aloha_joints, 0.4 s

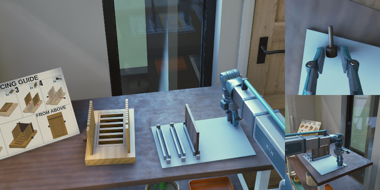R joints 84 88 87 76 -8 -86 77, 82 -629 29, -13 -4 -99, -32 95 0, 30. Torso joints 649. Base. Camera 591 770 1208, -7 -81 -58, -99 12 -4
[1.472, 1.532, 0.087, 0.076, -0.136, -1.503, 1.347, 0.32, 0.649, 0.000, 0.000, 0.000]

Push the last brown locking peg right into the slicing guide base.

[1.406, 1.515, 0.084, 0.073, -0.309, -1.469, 1.430, 0.32, 0.649, 0.000, 0.000, 0.000]
